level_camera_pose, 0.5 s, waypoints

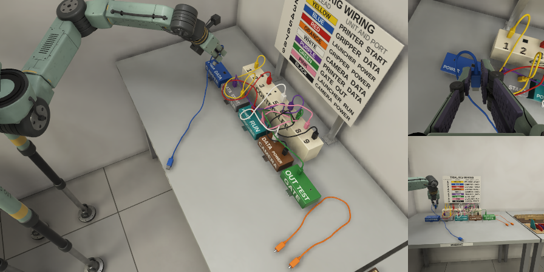R 49 725 867, 43 81 40, 68 0 -73, 15. Base. Camera 896, 0 82 57, 100 0 0
R512681467543581540568500427015 B500500500

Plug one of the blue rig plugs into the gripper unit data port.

R516698474587526542544497410000
